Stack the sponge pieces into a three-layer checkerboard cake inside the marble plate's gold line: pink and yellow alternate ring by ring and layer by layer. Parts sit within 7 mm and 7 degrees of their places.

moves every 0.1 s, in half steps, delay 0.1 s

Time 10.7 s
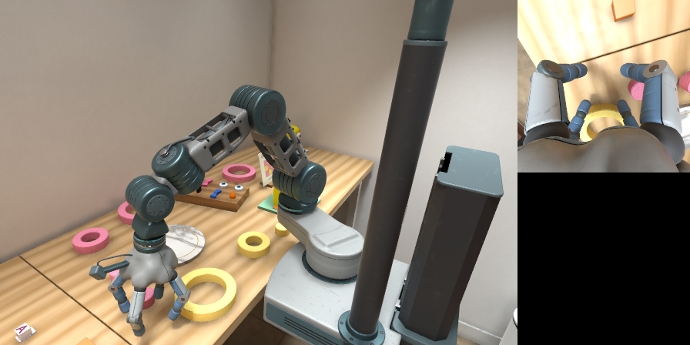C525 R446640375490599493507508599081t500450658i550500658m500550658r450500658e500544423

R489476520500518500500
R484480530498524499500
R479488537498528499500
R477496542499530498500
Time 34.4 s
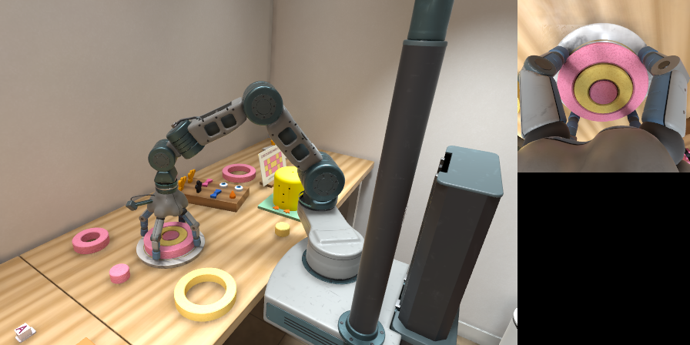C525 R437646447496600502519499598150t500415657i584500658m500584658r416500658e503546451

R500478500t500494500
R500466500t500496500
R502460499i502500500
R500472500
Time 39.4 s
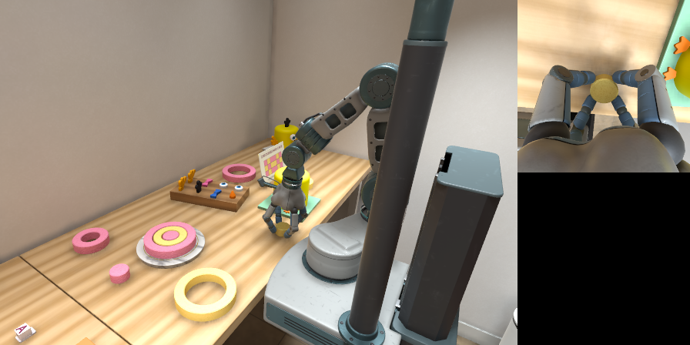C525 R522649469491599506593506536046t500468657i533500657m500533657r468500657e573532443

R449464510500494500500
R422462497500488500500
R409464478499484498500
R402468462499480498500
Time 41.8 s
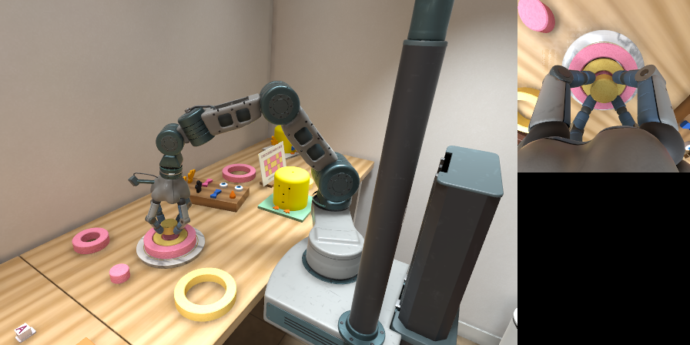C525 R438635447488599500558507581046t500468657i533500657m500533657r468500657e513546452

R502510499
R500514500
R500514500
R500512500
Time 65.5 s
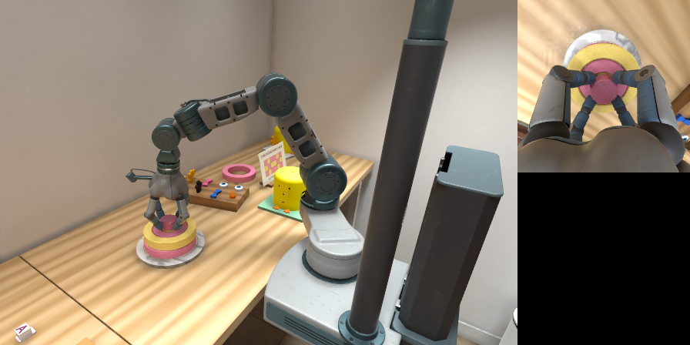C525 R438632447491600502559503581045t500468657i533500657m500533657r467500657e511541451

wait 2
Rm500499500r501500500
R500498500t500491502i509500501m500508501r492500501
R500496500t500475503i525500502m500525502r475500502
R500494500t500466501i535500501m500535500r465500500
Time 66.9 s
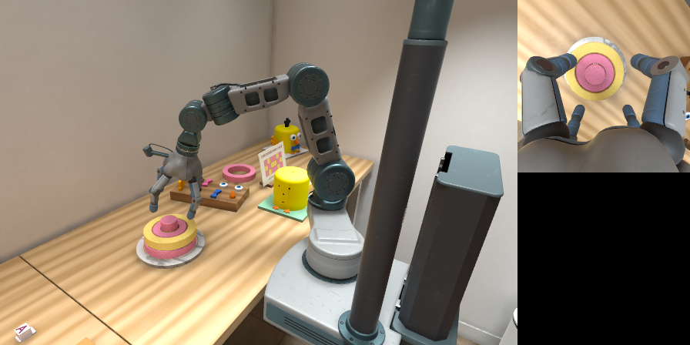C525 R444616453469595504560516579120t500430658i570500657m500569657r430500658e533534454

R579458571508512535500
R579464573511514530500
R577466574510516520500
R575468574509518510500
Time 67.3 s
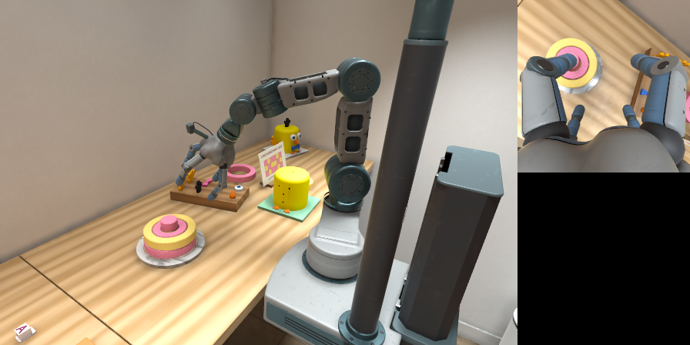C525 R462606471445582515561528574120t500430658i570500657m500569657r430500658e568531452

R576470576509520502500
R576472578508520498500
R576472578507520496500
R576474576507520494500
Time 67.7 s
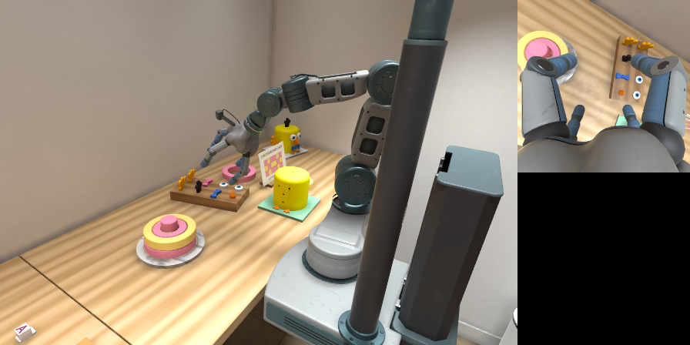C525 R478599487446579527571525566120t500430658i570500657m500569657r430500658e581532447

R576476576507522494500
R578478577507522494500
R578482577507522494500
R578484577507522494500
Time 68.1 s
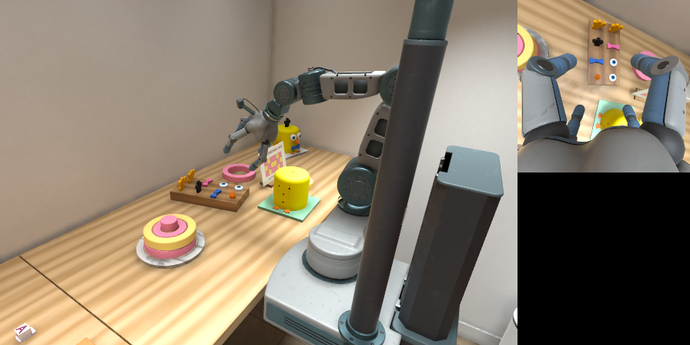C525 R495594504454580539581519556120t500430658i570500657m500569657r430500658e586532441

R576488578507522494500
R579492579507522494500
R579496579507522494500
R577502580505520495500
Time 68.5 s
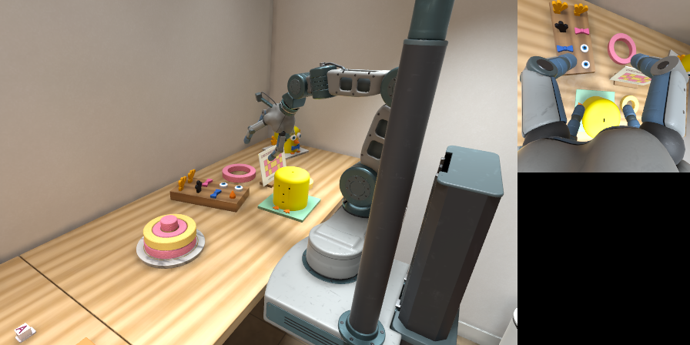C525 R509592519463580548588514545120t500430658i570500657m500569657r430500658e585532438

R577510580498520492500
R577516580490520488500e470494542
R574528579481520485500e467498566
R571540575473518485500
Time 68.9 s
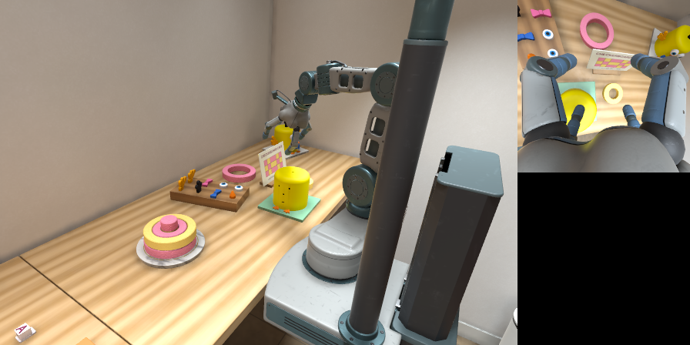C525 R528595538477584549595509530120t500430658i570500657m500569657r430500658e578531446

R564556571470516488500
R555572563468516490500
R547586549473514491500
R536596540476512494500
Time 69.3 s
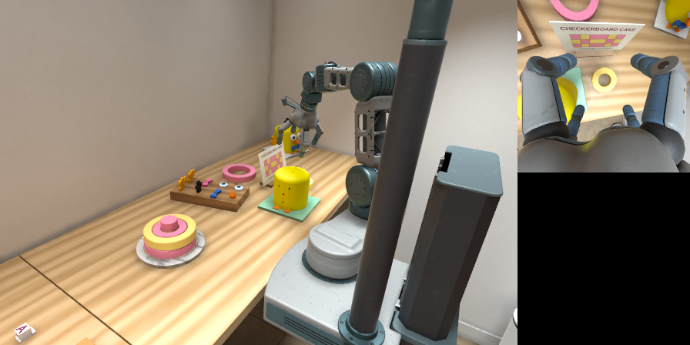C525 R541608552489595531598506517120t500430658i570500657m500569657r430500658e571535467

R525604528472512496500
R518604520469512494500
R510594512480508495500
R504578505493506498500e495530535
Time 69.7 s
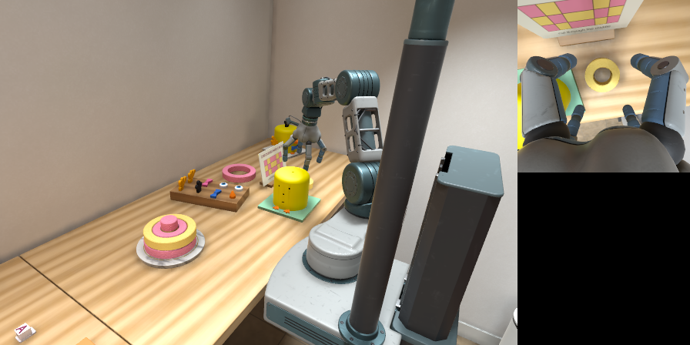C525 R547630557495599511600504507120t500430658i570500657m500569657r430500658e566543484

R502554499
R502534499502504501500
R500516500
R500504500
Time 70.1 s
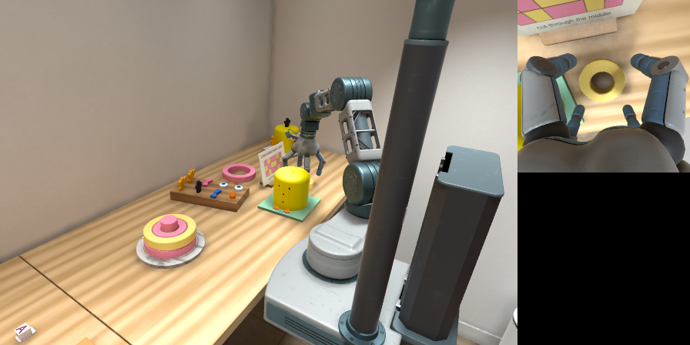C525 R547640557495599510600504504120t500430658i570500657m500569657r430500658e567546487

hold
hold
R501512498t500504500i495500500m500495500r504500500
R503526495
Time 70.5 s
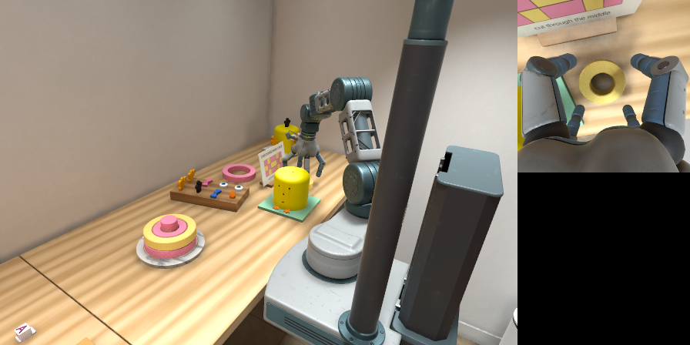C525 R547640557495599511600504504120t500430658i570500657m500569657r430500658e567546487

R501536498t500504500i495500500m500495500r505500500
R499536498t500504500i495500500m500495500r505500500
R500528500t500504500i495500500m500495500r505500500
R502516499t500504500i495500500m500495500r505500500
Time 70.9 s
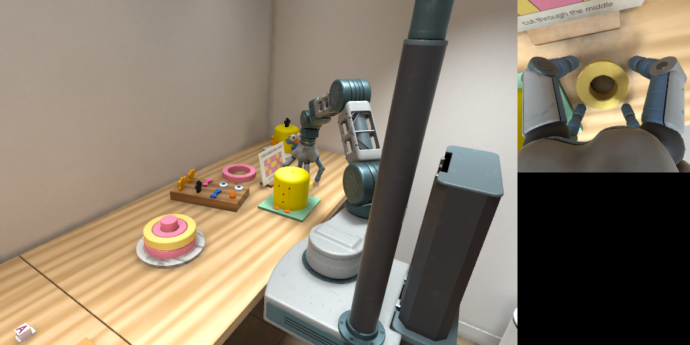C525 R547648557495599510600504504109t500435658i564500657m500564657r436500658e566548489

Rt500504500i495500500m500495500r505500500
R499502498t500504500i495500500m500495500r505500500
Rt500504500i495500500m500495500r505500500
Rt500505500i495500500m500495500r505500500
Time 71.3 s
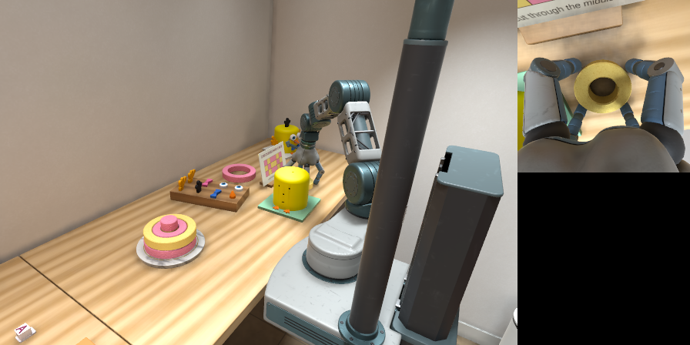C525 R547649556495599511600504504099t500440658i558500657m500558657r441500658e566548489

Rt500505500i495500500m500495500r505500500
Rt500500499i501500500m500500499r500500499
Rt500501500i497500500m500497500r503500500
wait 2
R500488500
R500474500500498500500
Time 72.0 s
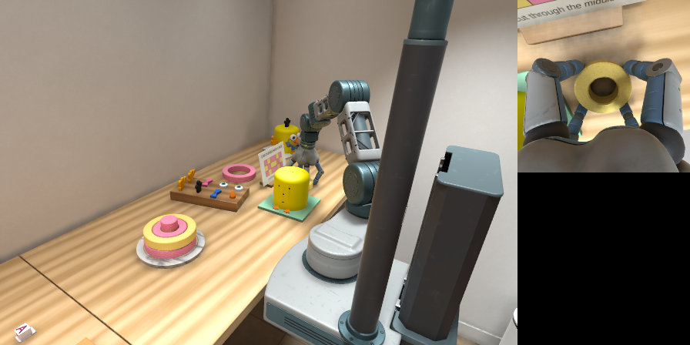C525 R547649556495599511600504504095t500442658i557500658m500556658r443500658e566548489

R500452500500496500500
R498434499500494500500
R494412493499494498500
R488398487499492498500
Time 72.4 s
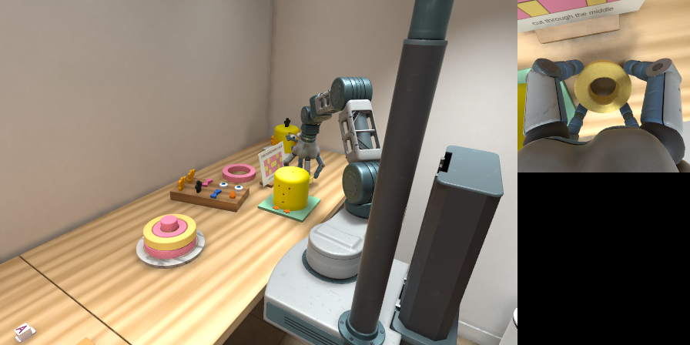C525 R547638556495599511600504508095t500442658i557500658m500556658r443500658e567543484

R480394481498488501500
R472396475498488501500e500480465
R463402465498486499500e498482463
R453408453498486499500
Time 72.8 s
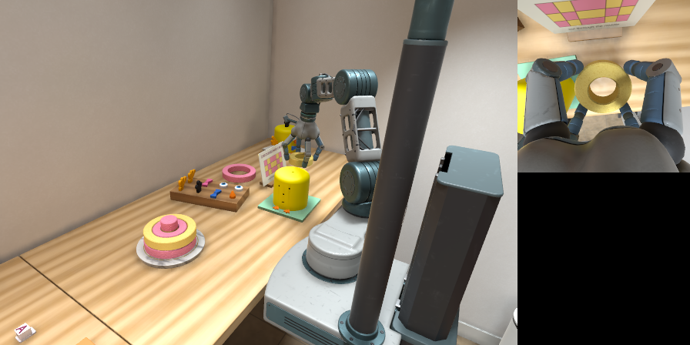C525 R542616552494599510599504515095t500442658i557500658m500556658r443500658e567538476

R443422446500486500500
R434434438500484500500
R428448431498484499500
R425458426498482499500
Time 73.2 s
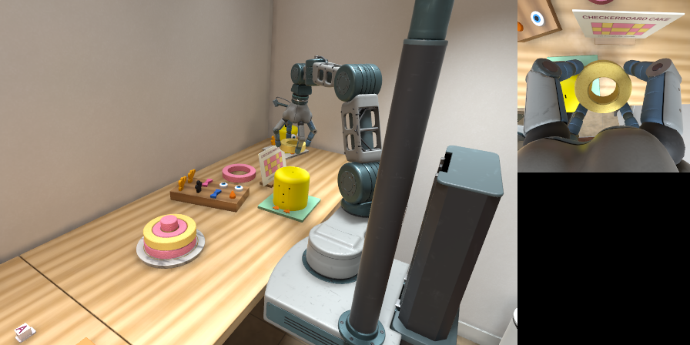C525 R530600539494599510596504526095t500442658i557500658m500556658r443500658e564534467

R422470424498482501500
R422478423498482501500
R420484423498482501500
R419490421498482501500
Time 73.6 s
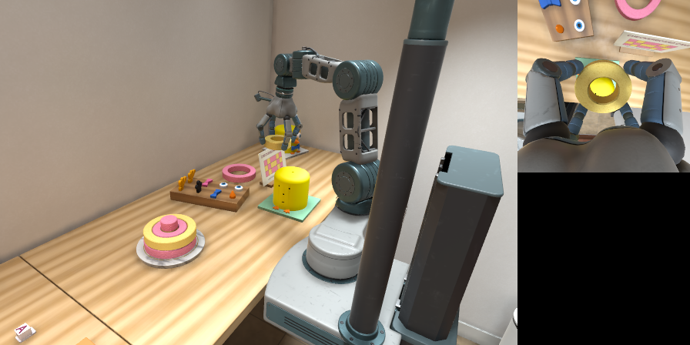C525 R514594523493599508592504538095t500442658i557500658m500556658r443500658e562532460

R419496421498482501500
R419500421500482500500
R419504421500482500500
R421506421498482501500
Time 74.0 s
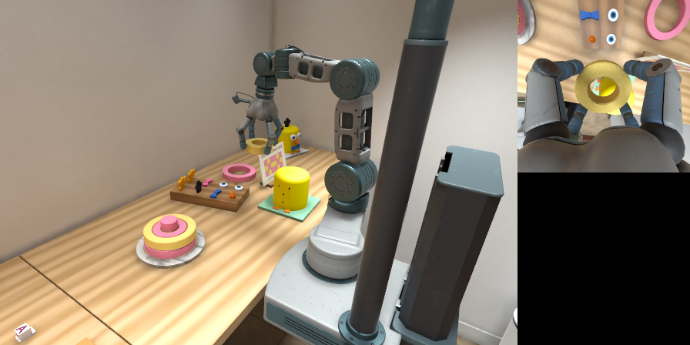C525 R499593509492599507587504549095t500442658i557500658m500556658r443500658e559531458

R422508423498482501500
R420510423500482500500
R419514421500482500500
R421516421499482502500
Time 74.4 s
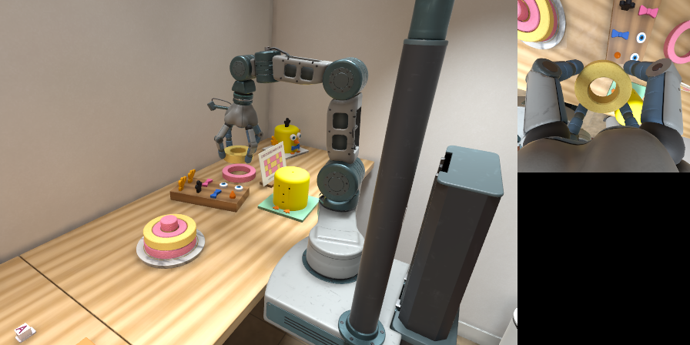C525 R480595490491599506579503561095t500442658i557500658m500556658r443500658e551531457

R422520423499482502500e451506504
R422522424501484502500e444510501
R422524423500486500500e439514499
R422526423500486500500e436512493
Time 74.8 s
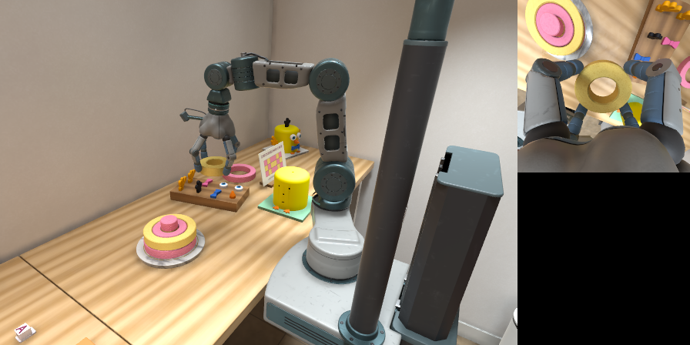C525 R464600473490599505571504570095t500442658i557500658m500556658r443500658e539533457

R425532426499486502500e433512490
R425538428499486502500e435512490
R430546430501488502500
R436554435501490502500
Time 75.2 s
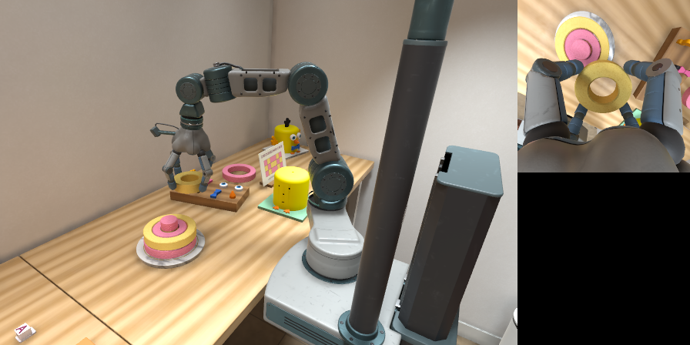C525 R448607457490599503564504577095t500442658i557500658m500556658r443500658e524536454

R448558448501490502500
R465556466499492502500
R483544484
R494530493
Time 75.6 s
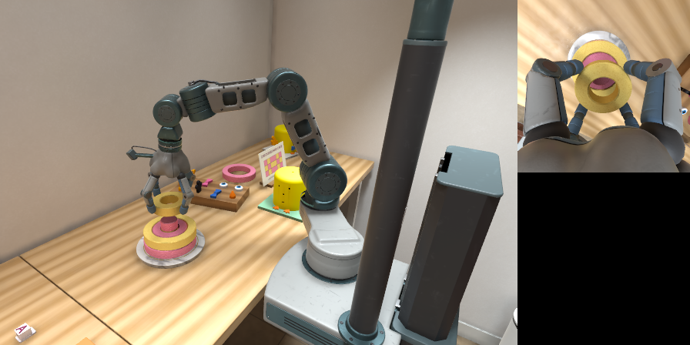C525 R439618448490599503559504580095t500442658i557500658m500556658r443500658e516538452

R499516498500498500500
hold
hold
R501498502
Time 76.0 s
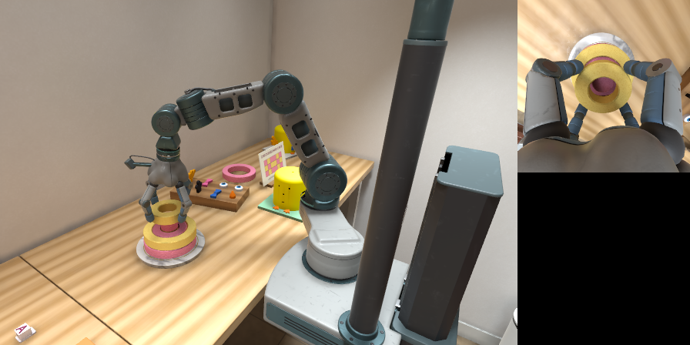C525 R438622447489599503558504581095t500442658i557500658m500556658r443500658e514539451

hold
hold
R500506500
R501514502
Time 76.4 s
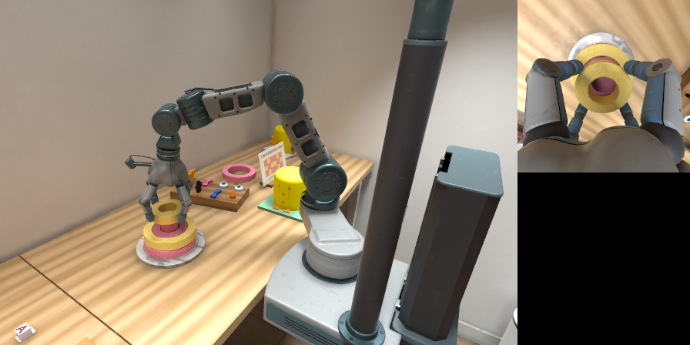C525 R438622447489599503558504581095t500442658i557500658m500556658r443500658e514539451

R501518502
R502520499
R502524499
R500526500
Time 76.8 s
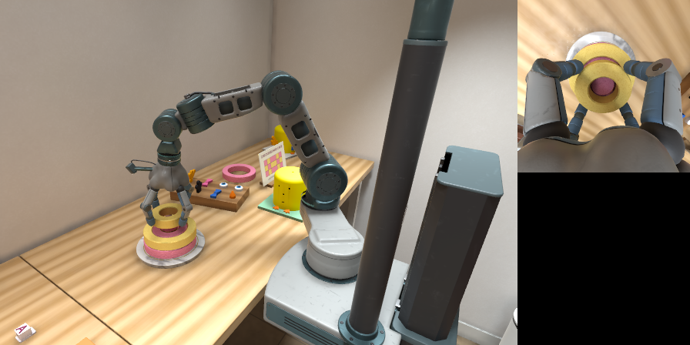C525 R438627447489599503558504581095t500442658i557500658m500556658r443500658e513540451

R500524500
R500520500
R500514500
R500508500
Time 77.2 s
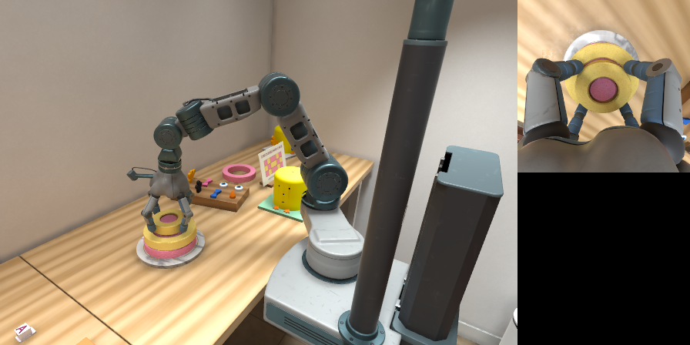C525 R438631447489599503558504581095t500442658i557500658m500556658r443500658e512541451

hold
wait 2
Rt500501500i499500500m500499500r501500500
R500498500t500501500i501500500m500501500r499500500
R500496500t500498500i502500500m500502500r498500500
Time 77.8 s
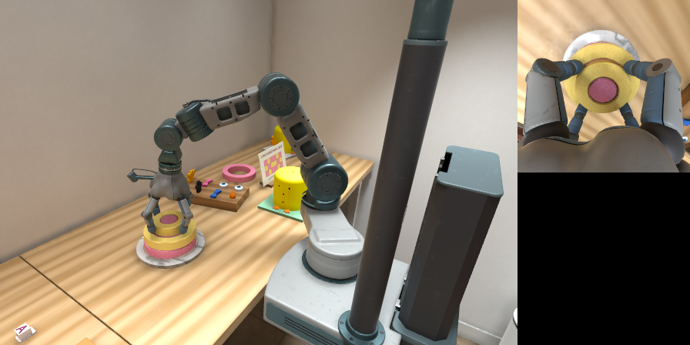C525 R438632447489599503558504581095t500442658i557500658m500557658r443500658e512541451

R500494500t500495500i504500500m500504500r496500500
R500488500t500489500i511500500m500511500r490500500
R501480502501500502500t500479500i522500500m500522500r479500500
R499464511500502508500t500471500i531500500m500531500r469500500
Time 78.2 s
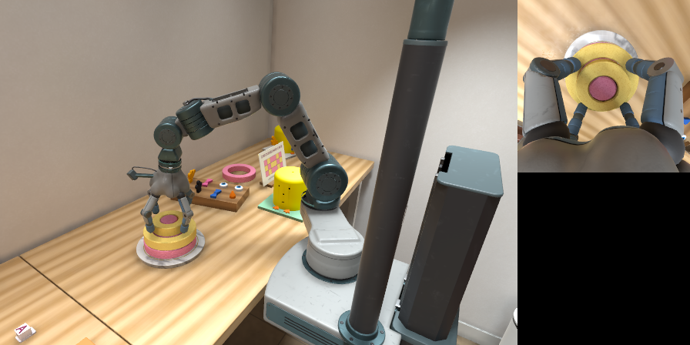C525 R438630447489599503558504581110t500435658i564500658m500563658r437500658e512541451

R498452528500504515500t500476499i522500500m500522500r478500500
R494452560500510506500t500486499i516500499m500517499r483500499
R490460588499516496500r493500499
R488468603499518504500
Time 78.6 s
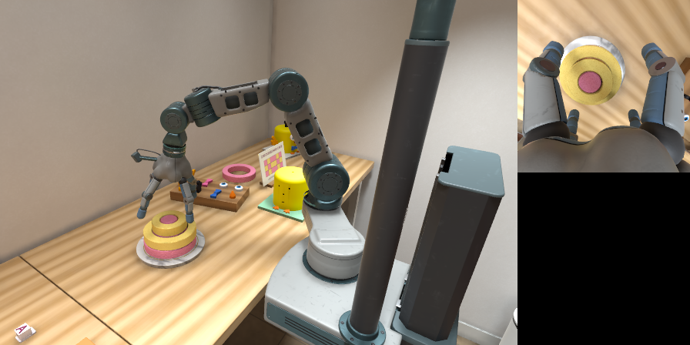C525 R437619459485599503564507577160t500406657i592500658m500592658r408500658e516538455

R493472608504520522500m500501500
R505472611507524531500
R507476610509524531500
R508482610508526529500
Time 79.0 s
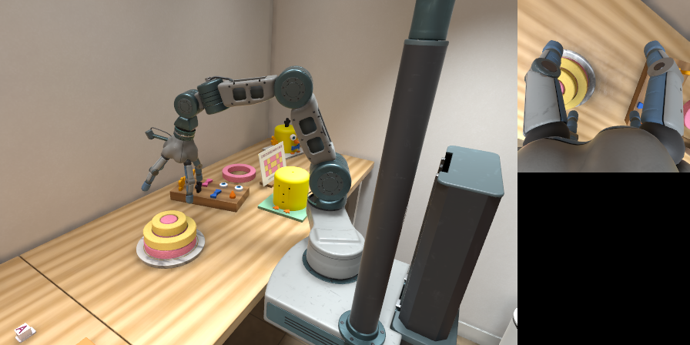C525 R436614482468594510573517566160t500406658i593500657m500594658r407500658e525537461

R514482608510528526500
R520484607510528526500e540506516
R522488606509530524500e535508515
R528490606509530524500
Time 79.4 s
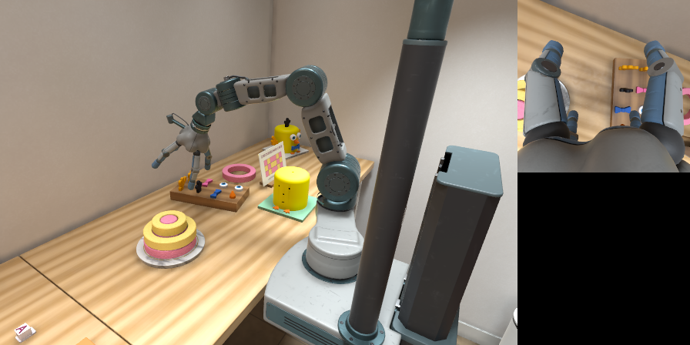C525 R438611502456587522580526554160t500406658i593500657m500594658r407500658e532537463

R530492606510530520500
R536496604506530513500
R540498603497530505500
R544502604490530495500
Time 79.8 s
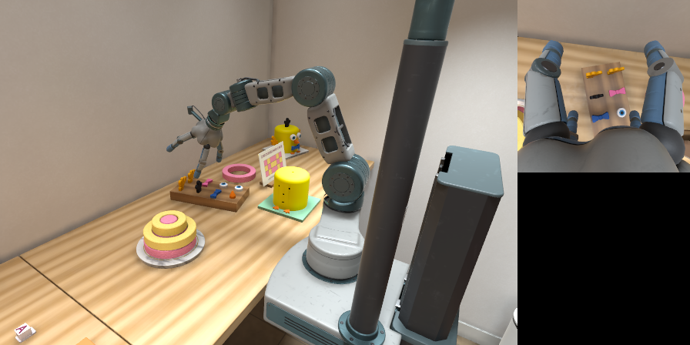C525 R446609528454581537587535534160t500406658i593500657m500594658r407500658e536538468

R548504601484530488500
R553510597482530487500
R557516596481528485500
R560524593479528485500
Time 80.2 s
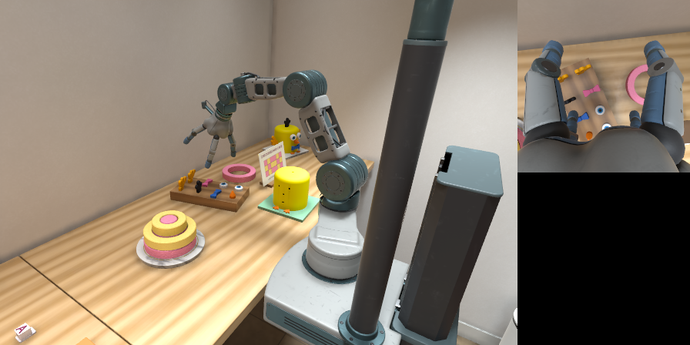C525 R456611546467588535594530513160t500406658i593500657m500594658r407500658e532541476

R558530587477526484500
R561542582477526484500e469556573
R561554576477524484500
R556568565480522489500
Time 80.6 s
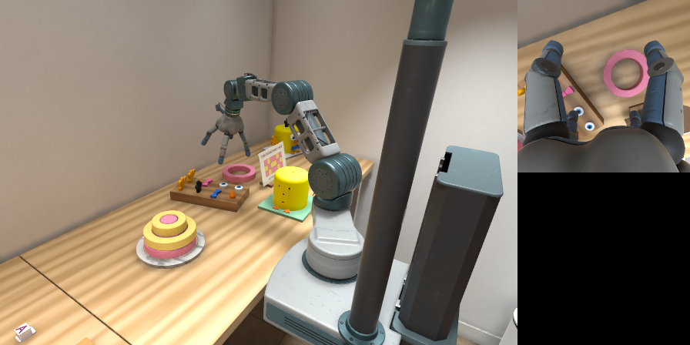C525 R469619564484596523598519490160t500406658i593500657m500594658r407500658e525550491

R544578554485520492500
R531578537483516490500
R519570522480512487500
R507552510485506492500
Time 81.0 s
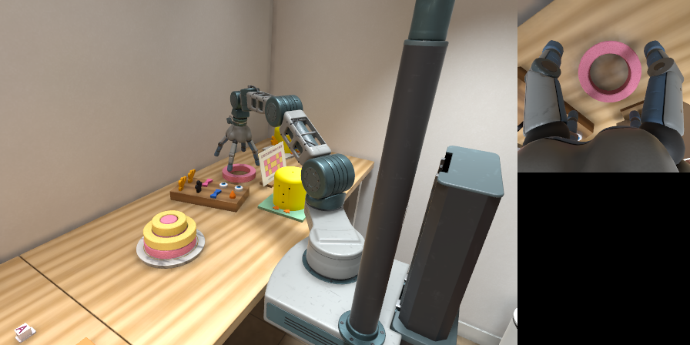C525 R479636574495600509596507474160t500406658i593500657m500594658r407500658e518568506

R501534502495504497500
R502514499
R500506500
hold
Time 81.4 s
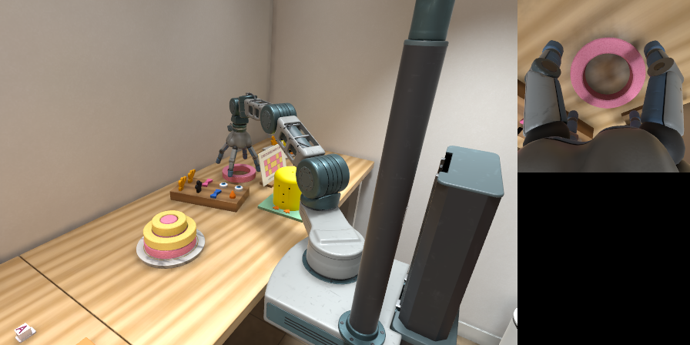C525 R479641575496600506596505472160t500406658i593500657m500594658r407500658e516571508

hold
hold
R504504507t500505500i495500500m500495500r505500500
R506512515
R506526515t500504500i495500500
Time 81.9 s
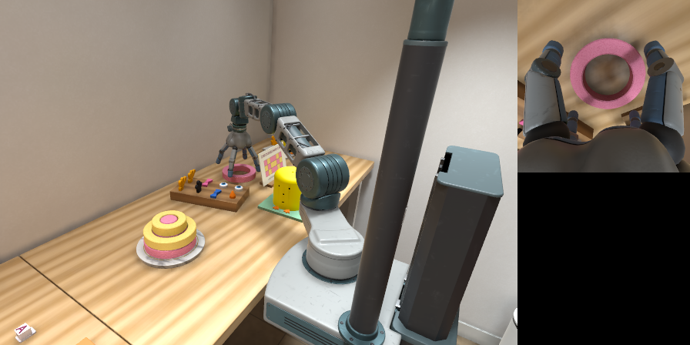C525 R479641575496600507596505472160t500408658i592500658m500593658r408500658e516571508

R502536508t500504500i496500500m500496500r504500500
R501534502t500504500i495500500m500496500r504500500
R500524500t500504500m500496500r504500500
R500512500t500504500i496500500m500496500r504500500
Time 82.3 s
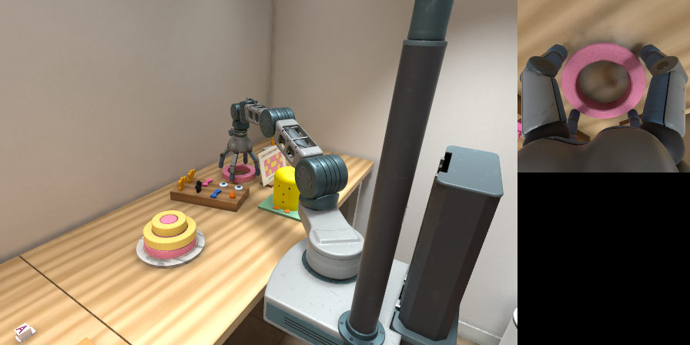C525 R480648577497600506596505472152t500415658i585500658m500586658r414500658e516575510

R500506500t500504500i496500500m500496500r504500500
Rt500504500i496500500m500496500r499500500
Rt500501501i497500501m500497501r503500501
Rr504500501
hold
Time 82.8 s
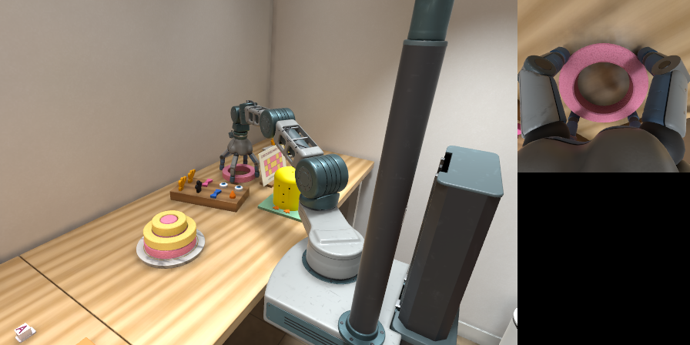C525 R480649577496600507596505472147t500417658i582500658m500583658r416500658e516575510

Rm500498501
Rt500502500r503500501
Rr502500501
R500494500
R500484500t500501500
R498464499500496500500
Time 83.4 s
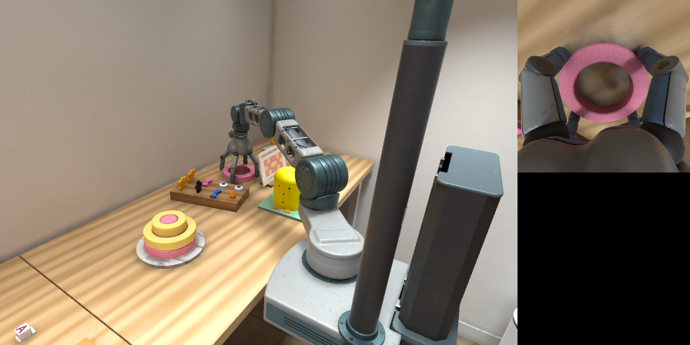C525 R480648577497600506596505472147t500417658i583500658m500584658r416500658e516575510

R492444494500494500500e498488494
R483426484500490500500e495482491
R472416468499486498500
R458416454499482498500
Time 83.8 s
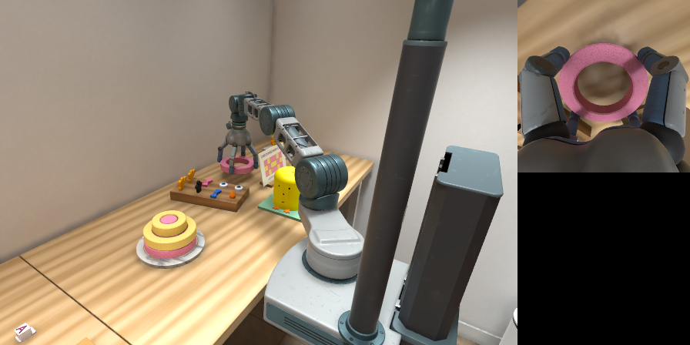C525 R478636575496600506597505478147t500417658i582500658m500584658r416500658e516572509

R445424439498478499500
R441436432498476499500
R439448424500476500500
R437458416500474500500e486464458
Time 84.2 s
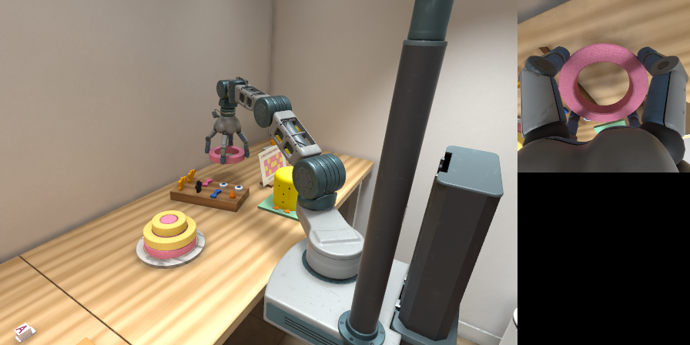C525 R466621562496600505600504493147t500417658i582500658m500584658r417500658e511564502

R440464413498474499500e488472458
R443472410498472499500e488472458
R444478406498472501500e494470458
R449482400500470500500e495474454
